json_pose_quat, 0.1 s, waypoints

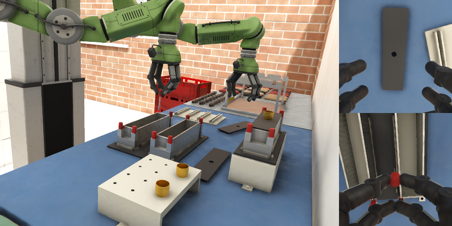R 374 73 168, 1 0 -100, -100 3 -1, 7, tips 18 -12 146, 18 12 145, -18 5 143, -18 -6 144. L 562 376 141, 0 0 -100, -96 28 0, 71, tips 19 44 146, 18 -44 147, -18 -43 147, -18 44 146. Base. Camera 793 -649 325, -46 85 -27, 87 49 8
{"right": {"position": [0.374, 0.073, 0.168], "rotation": [0.001, -0.697, 0.717, -0.004], "gripper": 0.007, "thumb": [0.018, -0.012, 0.146], "index": [0.018, 0.012, 0.145], "middle": [-0.018, 0.005, 0.143], "ring": [-0.018, -0.006, 0.144]}, "left": {"position": [0.562, 0.376, 0.141], "rotation": [0.002, -0.598, 0.801, -0.001], "gripper": 0.071, "thumb": [0.019, 0.044, 0.146], "index": [0.018, -0.044, 0.147], "middle": [-0.018, -0.043, 0.147], "ring": [-0.018, 0.044, 0.146]}, "base": [0.000, 0.000, 0.000]}

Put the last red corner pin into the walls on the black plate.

{"right": {"position": [0.343, 0.124, 0.167], "rotation": [0.002, -0.708, 0.707, 0.000], "gripper": 0.000, "thumb": [0.018, 0.000, 0.141], "index": [0.018, -0.006, 0.138], "middle": [-0.018, -0.007, 0.137], "ring": [-0.018, 0.006, 0.138]}, "left": {"gripper": 0.072, "middle": [-0.018, -0.044, 0.147]}}
